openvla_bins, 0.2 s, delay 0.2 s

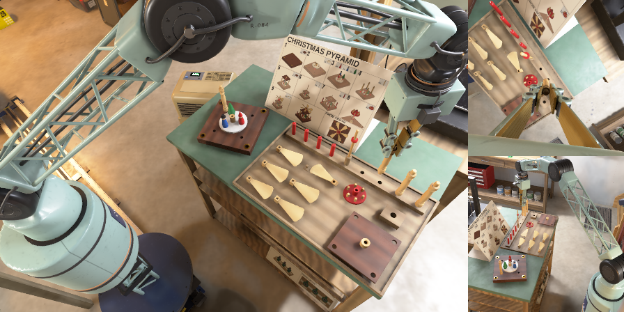R 443 -22 797, 14 57 81, 99 -13 -8, 19. Base. Camera 903, -13 -57 -81

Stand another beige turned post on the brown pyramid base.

91 116 128 128 128 128 13 128 128 128
